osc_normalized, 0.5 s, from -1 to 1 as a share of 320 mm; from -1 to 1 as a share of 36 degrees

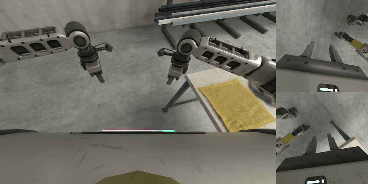R 396 -170 932, 0 0 -100, 94 -34 0, 36. L 402 191 952, 0 0 -100, -94 -35 0, 50. Base. Head 0 62. Camera 105 0 1336, 47 0 -88, 0 -100 0

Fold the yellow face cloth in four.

[0.000, 0.000, 0.000, 0.000, 0.000, 0.000, 0.35, 0.000, 0.000, 0.000, 0.000, 0.000, 0.000, 0.08, 0.323, 0.000, 0.003, 0.000, 0.000]
